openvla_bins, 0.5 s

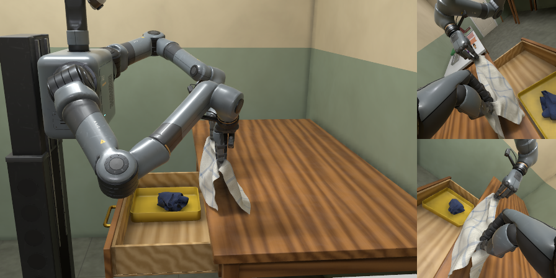R 37 55 1259, -1 96 28, 2 -28 96, 0, tips 16 37 123, 24 49 125, 6 48 123, -14 43 56. L 19 -12 1489, 0 96 29, -16 -29 94, 0, tips 16 -36 123, 24 -49 125, 6 -46 124, -14 -43 56. Base. Camera 1376, 1 -96 -29

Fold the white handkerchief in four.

118 109 120 128 128 128 0 128 128 128 128 128 128 128 128 128 128 128 128 118 107 123 128 127 126 0 128 128 128 128 128 128 128 128 128 128 128 128 128 128 128
